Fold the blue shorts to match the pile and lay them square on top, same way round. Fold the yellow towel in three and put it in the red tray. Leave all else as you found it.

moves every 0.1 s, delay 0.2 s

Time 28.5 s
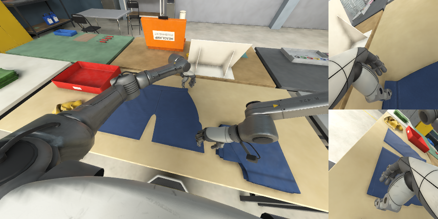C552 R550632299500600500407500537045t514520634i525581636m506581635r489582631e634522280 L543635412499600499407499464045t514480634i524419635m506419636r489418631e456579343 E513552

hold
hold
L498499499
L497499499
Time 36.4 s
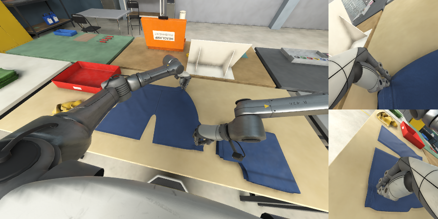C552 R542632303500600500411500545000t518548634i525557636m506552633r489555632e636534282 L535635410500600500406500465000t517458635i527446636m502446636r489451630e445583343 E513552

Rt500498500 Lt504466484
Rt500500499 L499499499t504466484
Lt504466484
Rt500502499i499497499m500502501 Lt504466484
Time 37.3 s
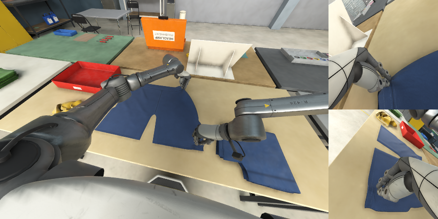C552 R542632303500600500412500547000t517544634i526559636m506558636r489559632e636535282 L535635410500600500406500465000t517458635i527446636m502446636r489451630e446583343 E513552

R498504499501503501500t498486499i499514498m500514499r500512499 Lt504466483
R498504499501503501500m500506499r500505499 Lt504466483
R499505499501503500500 Lt504466484
R498505500500503500500i499500500 Lt504466484
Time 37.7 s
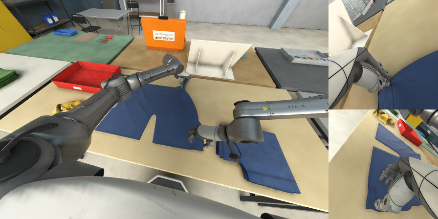C552 R541634303499600500414499551052t513516634i526585636m506583636r489584632e637539281 L535635410500600500406500465000t517457635i527446636m502446636r489451630e446582343 E513552

R498505500500504500500t500501500i499499500 Lt504466484
R498504500501504500500 Lt504466483
R498505499501503501500 Lt504466483
R498505500501503501500 Lt504466484
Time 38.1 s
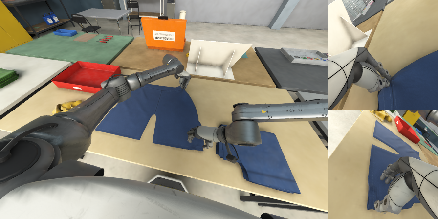C552 R541637303498600500416498555054t513516634i525586635m506586635r489586632e638544281 L535635410500600500406500465000t517457635i527446636m502446636r489451630e445583343 E513552

R499505500500503500500 Lt504466484
R498504500500503500500 Lt504466484
R498504500501503500500 Lt504466483
R498504500501503500500 Lt504466483
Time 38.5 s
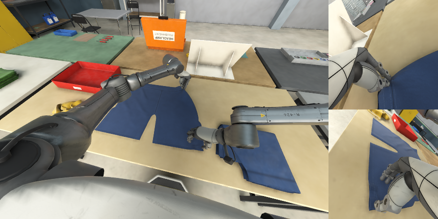C552 R541639304498600501419497559053t513516634i525586635m506586635r489586632e638549279 L534635410500600500406500465000t517457635i527446636m502446636r489451630e445583343 E513552

R499505500501503500500 Lt504466484
R499505499500503501500 Lt504466484
Lt504466484
Lt504466483
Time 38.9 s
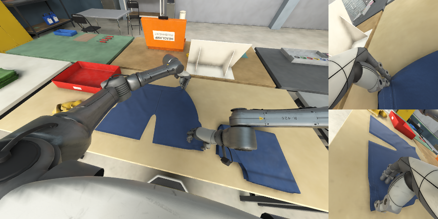C552 R540641304497600502422497562053t513516634i525586635m506586635r489586632e639553278 L535635410500600500406500465000t517457635i527446636m502446636r489451630e445583343 E513552

Lt504466483
Lt504466484
Lt504466484
R498500499 Lt504466484
R498501500 Lt504466483
R499502500 Lt504466483
R499502499 Lt504466484
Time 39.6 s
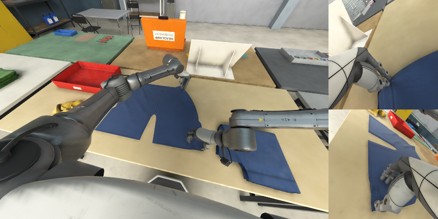C552 R540642304497600502422496563053t513516634i525586635m506586635r489586632e639554278 L534635410500600500406500465000t517457635i527446636m502446636r489451630e445583343 E513552

Lt504466484
R499500499 Lt504466484
R499501499 Lt504466483
R499502499t500499501 Lt504466483
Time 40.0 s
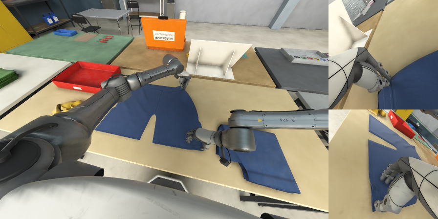C552 R540643304497600502422496563053t513516634i525586635m506586635r489586632e639555278 L535635410500600500406500465000t517457635i527446636m502446636r489451630e446583343 E513552

Lt504466484
Lt504466484
Lt504466484
Lt504466483
Lt504466483
Lt504466484
Rt500502500i500498500m500498500r500498500 Lt504466484
Rt501505500i500495500m500495500r500494500 Lt504466484
R499502499t501509500i500491500m500491500r500491500 Lt504466483
R499503499t502511500i500489500m500489500r500489500 Lt504466483
Rt502511500i500489500m500490500r500494500 Lt504466484
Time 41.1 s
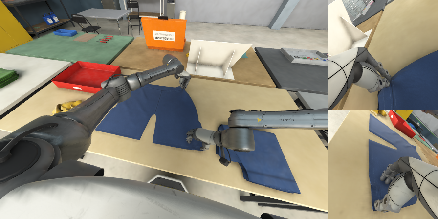C552 R540643304497600502422497563051t513517634i525584635m506584635r489584632e639555279 L535635410500600500406500465000t517457635i527446636m502446636r489451630e446583343 E513552

R500502500t502510500i500496500m500495500r500494500 Lt504466484
Rt501504500i500497500m500496500 Lt504466484
Rt501504500m500498500 Lt504466483
R499502499t501511497i499492498m500496499r500495500 Lt504466483
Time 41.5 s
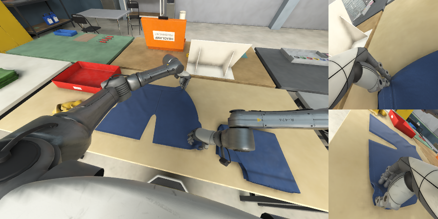C552 R540643304497600501422497563030t515526634i525572635m506572635r489574632e639555279 L535635410500600500406500465000t517457635i527446636m502446636r489451630e446583344 E513552

Rt502522493i499487496m500493497r500493500 Lt504466484
Rt502523492i499486496m500493497 Lt504466484
Rt500511497i499493499m500496499 Lt504466484
R499500499t498500501i500498500r500497500 Lt504466483
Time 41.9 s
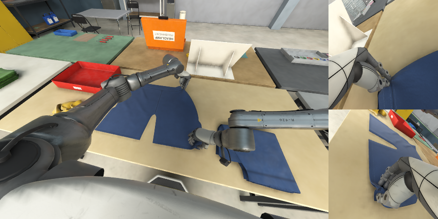C552 R540643304497600502422497563014t517537632i524566634m506568634r489568632e639555279 L535635410500600500406500465000t517457635i527446636m502446636r489451630e446583343 E513552

R499501499t498496502i500499500m500500501 Lt504466483
Rt498495502m500499501r500497500 Lt504466483
R499502499t498494502i500501501 Lt504466484
Rt498493502m500500501r500498500 Lt504466484
Ri500502501 Lt504466484
Rt499494502 Lt504466483
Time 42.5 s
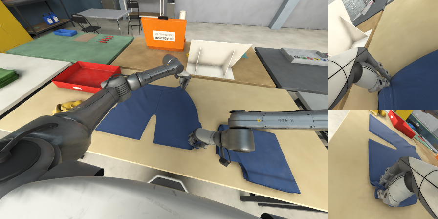C552 R540643304497600502422496563007t517540632i524562634m506564634r489562632e639555279 L535635410500600500406500465000t517457635i527446636m502446636r489451630e446583343 E513552

Rt499494502 Lt504466483
Rm500501501 Lt504466483
Rt499498501i500500501 Lt504466484
Rt500508498i500495499m500497499 Lt504466484
R500502499t501519493i499489496m500494498r500499500 Lt504466484
Rt502525489i498485494m500491497r500498500 Lt504466483
R500501498t502522490i498486494 Lt504466483
R500501498t502521490 Lt504466483
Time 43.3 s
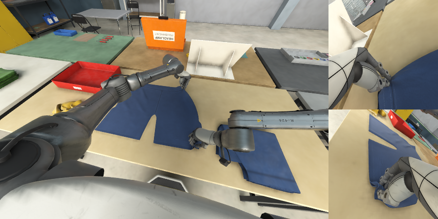C552 R540643304497600502422496563002t518544631i524561634m506563634r489561632e639555279 L535635410500600500406500465000t517457635i527446636m502446636r489451630e446583343 E513552

Rt502521490i498485494m499492497r500498499 Lt504466484
R499502499t502522490i498484494m499491497 Lt504466484
Rt502522490 Lt504466484
Rt502523490r500498500 Lt504466483
Rt502523489i497483493m500491496 Lt504466483
Rt502524489m500490496r500498500 Lt504466483
Rt502524489 Lt504466484
Rt502524489 Lt504466484
Rt502524489r500499500 Lt504466484
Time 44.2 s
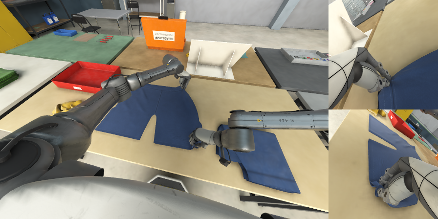C552 R540643304496600502422496563000t518544632i524560635m507561635r489557631e639555278 L535635410500600500406500465000t517457635i527446636m502446636r489451630e446583343 E513552

R499499499t502524489i497482493 Lt504466483
R498496499t502524489 Lt504466483
R498493498500500499500t502525489m499490496 Lt504466483
R497489498500500498500t503525488i498481492m499490496r500498500 Lt504466484
R496487499499500498500t503526488 Lt504466484
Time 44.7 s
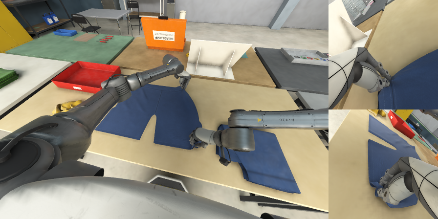C552 R540642304497600502422496563000t518544632i523560635m507560635r489556632e639555279 L535635410500600500406500465000t517457635i527446636m502446636r489451630e446582343 E513552

R496487499t503526488 Lt504466484
R497487499499500499500t503526487m499490495r500498499 Lt504466483
R497487499t503527487i498480491m499489495 Lt504466483
R496487499499500499500t503527487 Lt504466483
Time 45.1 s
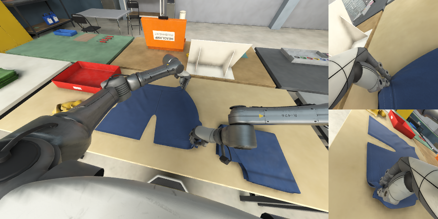C552 R539636304499600501422499563000t518544632i523560636m507560635r489555632e638550281 L535635410500600500406500465000t517457635i527446636m502446636r489451630e446582343 E513552

R496487499t503527487 Lt504466484
R496488499500500499500t503527487 Lt504466484
R497492499500500499500t503527487 Lt504466484
Rt503527487 Lt504466483
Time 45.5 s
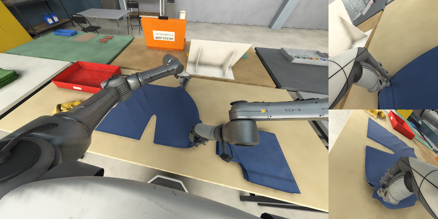C552 R538632304500600500422500563000t518544633i523560636m506559635r489555631e637546282 L535635410500600500406500465000t517457635i527446636m502446636r489451630e446582343 E513552

Rt503527487 Lt504466483
R500500499t503527487 Lt504466483
Rt503527487 Lt504466484
Rt503527487 Lt504466484
Rt503527487 Lt504466484
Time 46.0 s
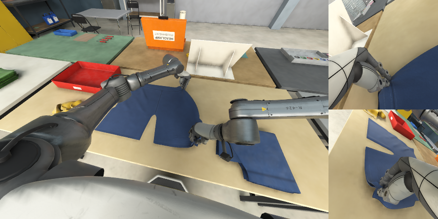C552 R537631304500600500422500562000t518544633i523560636m506559635r489555631e636546283 L535635410500600500406500465000t517457635i527446636m502446636r489451630e445582343 E513552

R497495499t503527487 L498497499t504466483
R493487500t503527487 L497493499t504466483
R489480502t503527487 L495489500t504466483
R487477502t503527487 L494487500t504466484
R486478502t503527487 L494488500t504466484
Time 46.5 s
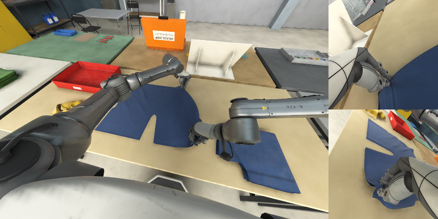C552 R536629304500600500422500562000t518544633i523560636m506559635r489555631e636545283 L534634410500600500406500465000t517457635i527446636m502446636r489451630e445582343 E513552

R485478502t503527487 L494489500t504466484
R485479502t503527487 L494489500t504466483
R485480502t503527487 L494489500t504466483
R484481503t503527487 L494490500t504466483
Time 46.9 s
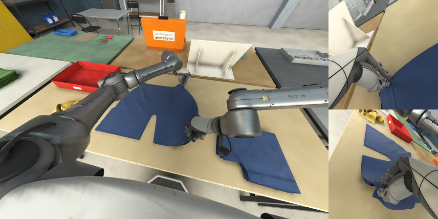C552 R531620306500600500422500562000t518544633i523561636m506559635r489554631e632539288 L532629410500600500406500465000t517457635i527446636m502446636r489451630e443580344 E513552

R484482503t503527487 L494491500t504466484
R483483503t503527487 L493491500t504466484
R483483503t503527487e484488513 L494491500t504466484
R482483503t503527487e483488513 L494491500t504466483
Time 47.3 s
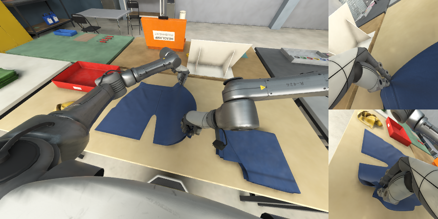C552 R525611307501600500422501562000t518544633i523561636m506559635r489554631e626534294 L530625411500600500406500465000t517457635i527446636m502446636r489451630e440578345 E513552

R481484503t503527487e483490513 L494491500t504466483
R480485502t503527487e483492513 L493492500t504466483
R480485503t503527487e482492513 L493492500500499500500t504466484
R480486504t503527487e483492512 L493492500t504466484
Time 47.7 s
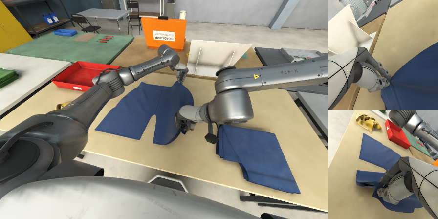C552 R517605309501600500422501562000t518544633i523561636m506559635r489554631e619529300 L527622411500600500406500465000t517457635i527446636m502446636r489451630e438577345 E513552

R479487503t503527487 L493492500t504466484
R478487503t503527487 L493493500t504466483
R477487504t503527487 L493492501t504466483
R481490503t503527487 L494494500t504466483
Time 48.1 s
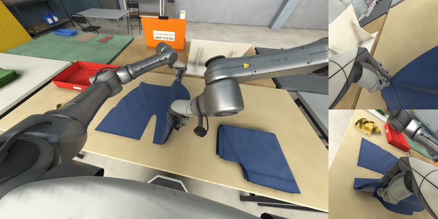C552 R510600311501600500422501562000t518544633i523561636m506559635r489554631e613526304 L525619412500600500407500464000t517457635i527446636m502446636r489451630e436576345 E513552

R490495500t503527487 L497496499t504466484
Rt503527487 Lt504466484
Rt503527487 Lt504466484
Rt503527487 Lt504466483
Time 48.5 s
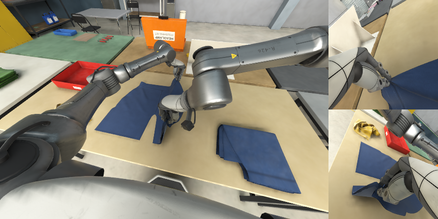C552 R503596312501600500422501562000t518544633i523561636m506559635r489554631e606523308 L523617412500600500407500464000t517457635i527446636m502446636r489451630e435575345 E513552

Rt503527487 Lt504466483
Rt503527487 Lt504466483
R500499499t503527487 L500499499t504466484
Rt503527487 L501499499t504466484
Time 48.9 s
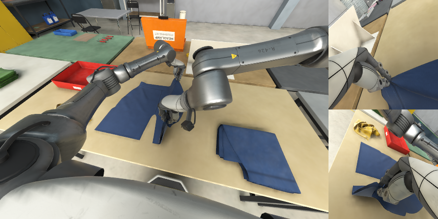C552 R503596312500600500422500562000t518544633i523561636m506559635r489554631e606524308 L523617412500600500407500464000t517457635i527446636m502446636r489451630e435575345 E513552

Rt503527487 Lt504466484
Rt503527487 Lt504466483
Rt503527487 Lt504466483
Rt503527487 Lt504466483
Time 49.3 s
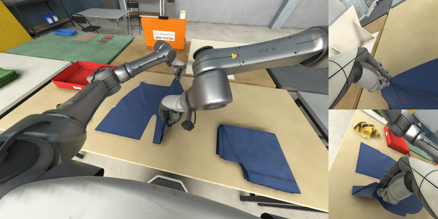C552 R503596312500600500422500562000t518544633i523561636m506559635r489554631e606524308 L523617412500600500407500464000t517457635i527446636m502446636r489451630e435575345 E513552

Rt503527487 Lt504466484
Rt503527487 Lt504466484
Rt503527487 Lt504466484 B500503500
Rt503527487 Lt504466483 B500512500
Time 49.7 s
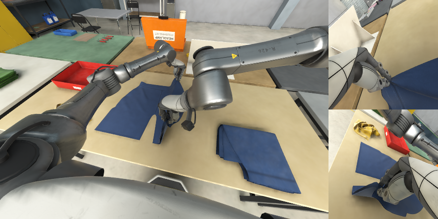C552 R503596312500600500422500562000t518544633i523561636m506559635r489554631e606524308 L523617412500600500407500464000t517457635i527446636m502446636r489451630e435575345 E513552

Rt503527487 Lt504466483 B499526500
Rt503527487 Lt504466483 B499540501
Rt503527487 Lt504466484 B499551501
Rt503527487 Lt504466484 B499559501
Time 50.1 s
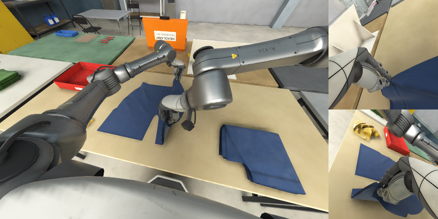C552 R502596312500600500422500562000t518544633i523561636m506559635r489554631e606524308 L522617412500600500407500464000t517457635i527446636m502446636r489451630e435575345 E513552

R499500499t503527487 Lt504466484 B499564501
Rt503527487 Lt504466483 B499565501
Rt503527487 Lt504466483 B499563501
Rt503527487 Lt504466483 B498558501
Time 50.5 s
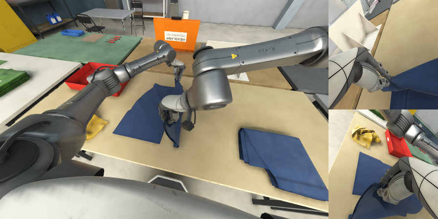C552 R503596312500600500422500562000t518544633i523561636m506559635r489554631e609524307 L523617412500600500407500464000t517457635i527446636m502446636r489451630e439575345 E513552

Rt503527487 Lt504466483 B499551501
Rt503527487 Lt504466484 B499540501
Rt503527487 Lt504466484 B500528501
Rt503527487 Lt504466483 B500514501
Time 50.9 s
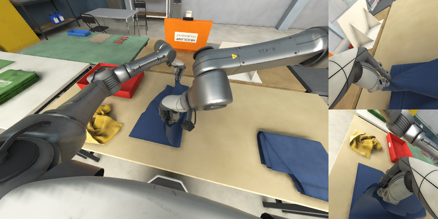C552 R504596312501600500422501562000t518544633i523561636m506559635r489554631e609524307 L524617412501600500407501464000t517457635i527446636m502446636r489451630e438575345 E513552

Rt503527487 Lt504466483
Rt503527487 Lt504466483
Rt503527487 Lt504466483
Rt503527487 Lt504466484
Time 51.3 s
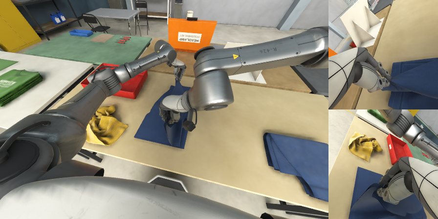C552 R504596312501600500422501562000t518544633i523561636m506559635r489554631e607524307 L524618412500600500407500464000t517457635i527446636m502446636r489451630e436575345 E513552

Rt503527487 Lt504466484
Rt503527487 Lt504466483
Rt503527487 Lt504466483
Rt503527487 Lt504466483
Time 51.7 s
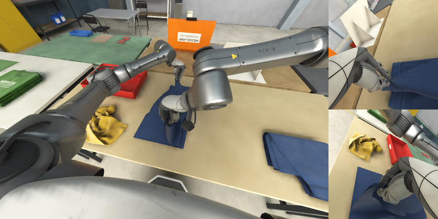C552 R503596312500600500422501562000t518544633i523561636m506559635r489554631e606524308 L523617412500600500407500464000t517457635i527446636m502446636r489451630e435575345 E513552

Rt503527487 Lt504466483
Rt503527487 Lt504466484
Rt503527487 Lt504466484
Rt503527487 Lt504466483
Rt503527487 Lt504466483
R501497499t503527487 L501497498t504466483
